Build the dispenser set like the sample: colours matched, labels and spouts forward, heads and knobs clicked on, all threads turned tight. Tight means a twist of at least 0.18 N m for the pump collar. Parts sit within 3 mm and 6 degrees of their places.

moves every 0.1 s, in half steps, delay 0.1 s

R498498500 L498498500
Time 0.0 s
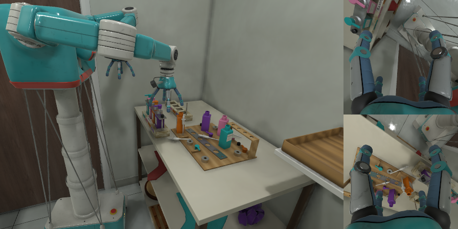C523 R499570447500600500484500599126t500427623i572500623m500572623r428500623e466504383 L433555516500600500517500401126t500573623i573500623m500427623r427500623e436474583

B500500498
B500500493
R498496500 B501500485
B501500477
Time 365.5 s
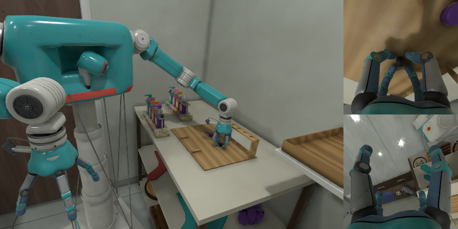C523 R446580328500600500575500566126t500427623i572500623m500572623r428500623e374520323 L573629462499600503474497597029t500521624i522500623m500478623r479500624e525553508

Lt500494500i495500500m500505500
Lt500494500i494500500m500506500r506500500
Lt500494500i494500500m500506500r506500500
Lt500494500i494500500m500506500r506500500
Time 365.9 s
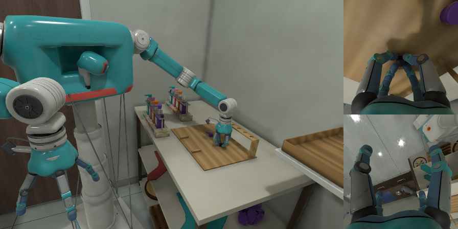C523 R446580328500600500575500566126t500427623i572500623m500572623r428500623e374520323 L573629462499600503474497597016t500514624i516500624m500484624r486500624e525553508

Lt500499499i494500499m500501499r507500499
Lt500495497i494500497m500506497r506500497
Lt500491494i488500493m500513493r512500493
Lt500487493i483500490m500518490r517500489
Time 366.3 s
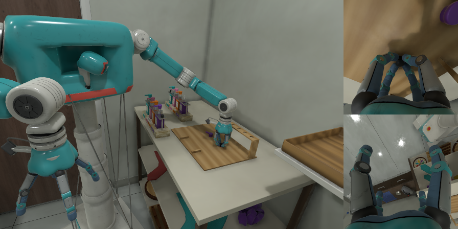C523 R446580328500600500575500566126t500427623i572500623m500572623r428500623e374520323 L573629462499600503474497597014t500512623i514500624m500485624r487500624e525553508

L498496502t500487493i482500490m500518490r517500489
L497486504t500488494r517500490
L497470506500498500500
L491448517500492500500r516500491
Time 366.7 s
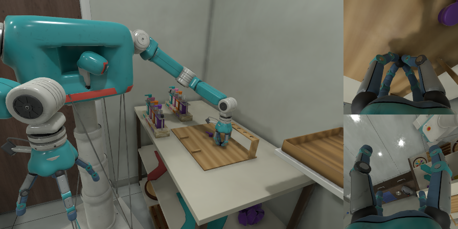C523 R446580328500600500575500566126t500427623i572500623m500572623r428500623e374520323 L573627462499600503474497596012t500511623i514500623m500486623r488500623e525552510

L484426530500486500500
L478410545500480500500
L472402554500474500500
L469400557500472502500
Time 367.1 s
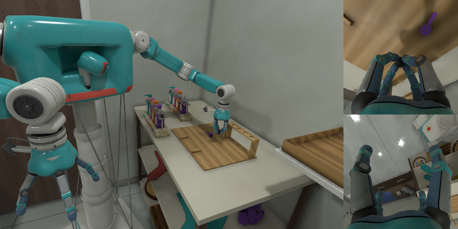C523 R446580328500600500575500566126t500427623i572500623m500572623r428500623e374520323 L569608471500600503459497591012t500511623i514500623m500486623r488500623e524543525

L469404557500472502500
L466418565500472502500
L462436574500470502500e470434576
L456462584500472500500e455444577
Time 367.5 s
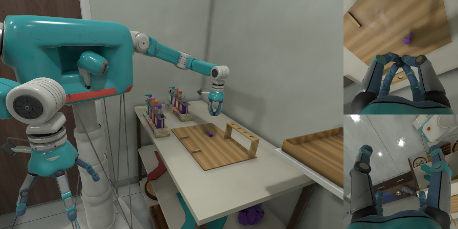C523 R446580328500600500575500566126t500427623i572500623m500572623r428500623e374520323 L561591485499600502440497580012t500511623i514500623m500486623r488500623e519530542

L453484591500474500500
L450496599500472502500
L448498604500472500500
L448500606502470500500
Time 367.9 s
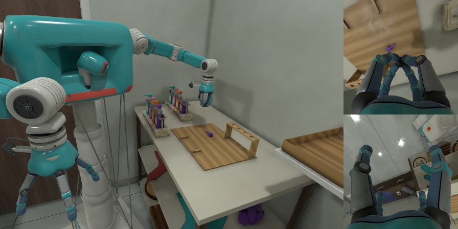C523 R446580328500600500575500566126t500427623i572500623m500572623r428500623e374520323 L551589506499600502425498566012t500511623i514500623m500486623r488500623e504523558

L448504606502470500500
L450512607502472500500
L453518603502472500500e397536532
L455524593500474500500e396562516
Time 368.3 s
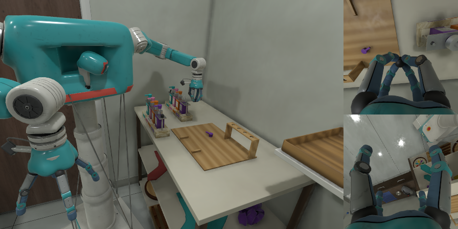C523 R446580328500600500575500566126t500427623i572500623m500572623r428500623e374520323 L539591529498600502412497547012t500511623i514500623m500486623r488500623e482526569

L459528582500476500500e408560504
L471520560502482500500e438546495
L483512536502490500500e464526496
L493504515
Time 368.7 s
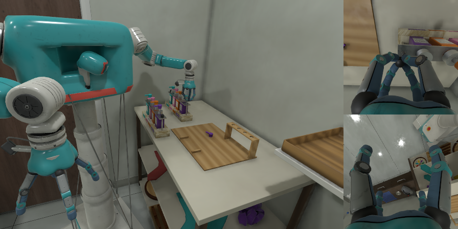C523 R446580328500600500575500566126t500427623i572500623m500572623r428500623e374520323 L532596542498600502406497535012t500511623i514500623m500486623r488500623e467536569

hold
L500498500
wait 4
L500498498
hold
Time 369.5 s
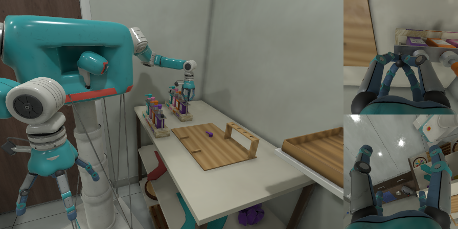C523 R446580328500600500575500566126t500427623i572500623m500572623r428500623e373520323 L532596542498600502406497535012t500511623i514500623m500486623r488500623e467536569

hold
hold
L498508502t500489494i484499491m501516492r514499492
L496516501t500490495i484499491m501515493r513499493
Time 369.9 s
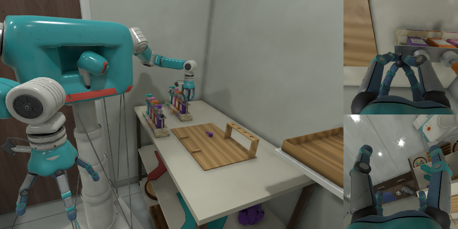C523 R446580328500600500575500566126t500427623i572500623m500572623r428500623e373520323 L532597542498600502406497535012t500512623i514500623m500486623r488500623e467537568

L498516500i485499492m501514493r513499493
L498514500t500491495i486499492m501514493
L498510502i486499493m501513494r512499494
L500508502i487499493m501513494r512499494
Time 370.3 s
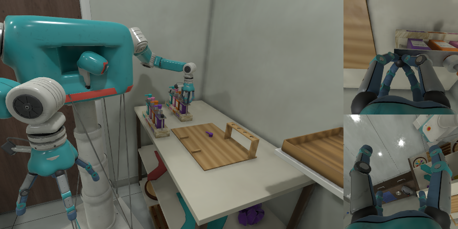C523 R446580328500600500575500566126t500427623i572500623m500572623r428500623e374520323 L532601542498600502406497535012t500512623i514500623m500486623r488500623e466538568

Lt500491496i487499493m501513494r512499494
hold
hold
Lt500495498i493500497m500507497r506500497
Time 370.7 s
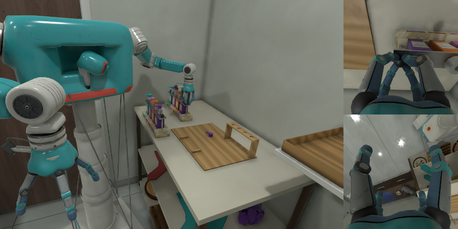C523 R446580328500600500575500566126t500427623i572500623m500572623r428500623e374520323 L532601542498600502406497535012t500512624i514500623m500486623r488500623e466538568

Lt500500499i499500500m500500501r501500500
Lt500501500i501500500m500498500r499500500
Lt500503500i503500500m500497500r497500500
L500490500t500504499i504500499m500496499r496500499
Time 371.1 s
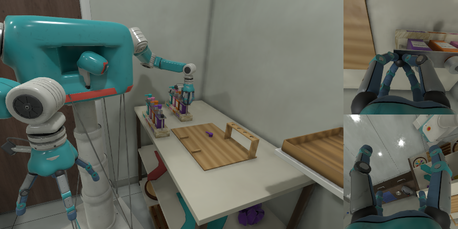C523 R446580328500600500575500566126t500427623i572500623m500572623r428500623e374520323 L532601542498600502406497535017t500514624i516500624m500484624r486500624e466538568

L500480500t500504499
L500476500m500498500r497500500
L500478498t500502500i501500500r498500500
L500486498
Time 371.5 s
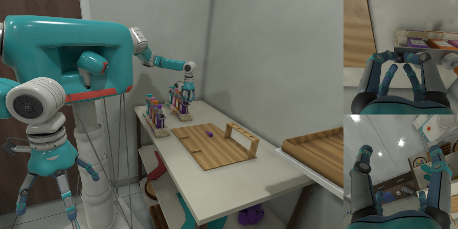C523 R446580328500600500575500566126t500427623i572500623m500572623r428500623e374520323 L532597542498600502406497535023t500518623i519500623m500481623r482500623e466537568

L500492500m500501500
hold
hold
Lt500496500i496500500m500505500r504500500
Lt500495500m500506500r505500500
